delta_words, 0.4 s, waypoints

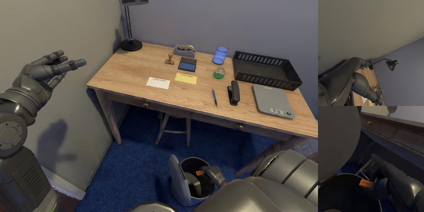R 298 884 260, -31 87 39, -36 -49 79, 8, tips 17 30 124, 15 63 125, 7 44 66, -10 42 59, -22 40 53. L -216 212 330, 62 -4 79, 76 -23 -61, 96, tips 15 12 123, 21 -106 124, 4 -106 125, -13 -107 122, -28 -104 102. Camera 1313, 4 76 65, 100 -5 0

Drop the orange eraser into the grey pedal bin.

R right 0 open 3t500499500i500502500m500500500r500500499l500500500 L right 0 tipaway 0
